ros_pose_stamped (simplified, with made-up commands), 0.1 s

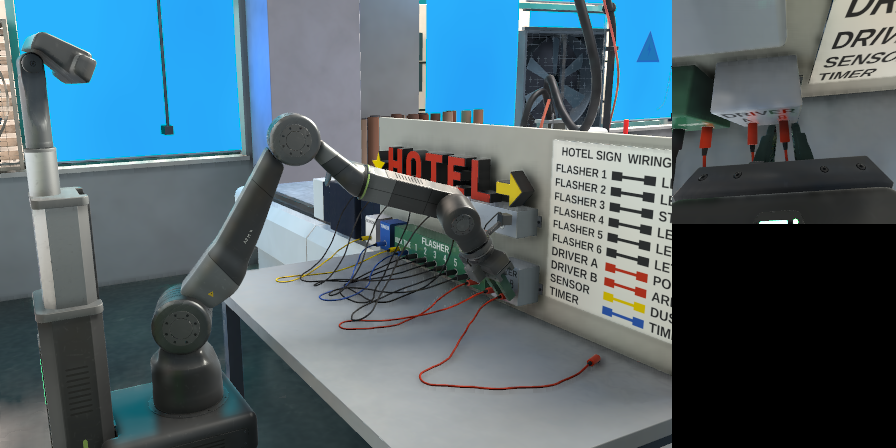R 713 -228 929, 58 0 -81, 0 -100 0, 21. Base. Camera -211 -1261 1383, 44 87 -21, 89 -45 -2
pose: {position: {x: 0.7134, y: -0.2285, z: 0.9294}, orientation: {x: -0.952, y: 0.002, z: -0.305, w: 0.002}}
gripper: {position: 0.0211}
base: {forward: 0.0000, left: 0.0000, turn_left: 0.000}

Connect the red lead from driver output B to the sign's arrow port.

pose: {position: {x: 0.7115, y: -0.2282, z: 0.9313}, orientation: {x: -0.952, y: 0.002, z: -0.305, w: 0.001}}
base: {forward: -0.0001, left: 0.0000, turn_left: 0.000}
